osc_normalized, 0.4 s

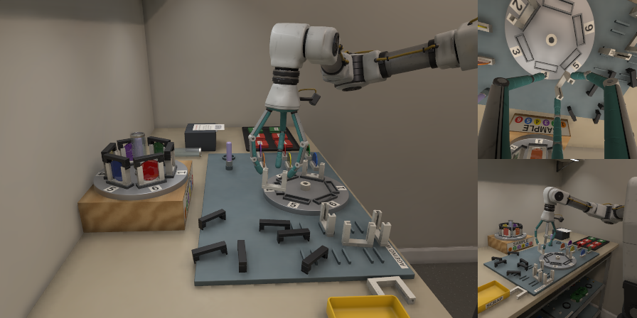R 575 -158 99, 6 8 -100, 25 96 9, 64, tips 0 -37 200, 34 20 200, -34 20 200. Base. Camera 679 570 414, -2 -93 -37, -100 2 0

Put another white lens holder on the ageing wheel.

[-0.236, 0.030, -0.083, 0.043, -0.031, -0.236, 0.44, 0.000, 0.000, 0.000, -0.007, -0.007, -0.005, 0.006, 0.001, -0.002, 0.000, 0.000, 0.000]
